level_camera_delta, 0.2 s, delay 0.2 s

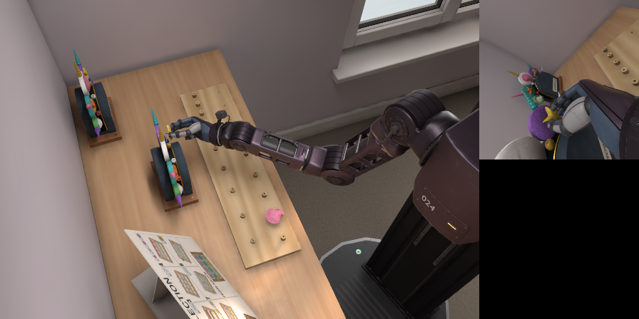R -183 1058 772, -96 2 -27, -24 41 88, 13, tips 11 20 105, 20 45 105, 5 45 106, -9 36 47, -18 35 43. Base. Camera 1215, 0 84 54, 100 0 0

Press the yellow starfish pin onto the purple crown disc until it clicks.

R491499493500506496488t501512497i498494497m500495498r500499500l500500500 B500500500
